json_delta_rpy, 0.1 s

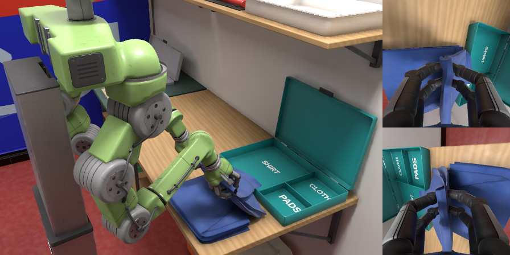R 407 -131 147, 47 0 -88, -88 1 -47, 3, tips 18 -11 144, 18 8 142, -18 8 142, -18 -11 144. L 408 68 148, 47 0 -88, 88 -1 47, 3, tips 18 10 144, 18 -9 143, -18 -9 143, -18 9 143. Base. Camera -188 -881 920, 45 75 -48, 86 -52 -1

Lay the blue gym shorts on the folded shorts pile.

{"right": {"position": {"x": -4.2, "y": 0.2, "z": -4.5}, "rotation": {"roll": 0.0, "pitch": -0.9, "yaw": 0.3}, "grip": 0.00}, "left": {"position": {"x": -3.7, "y": 0.6, "z": -5.0}, "grip": 0.00}}
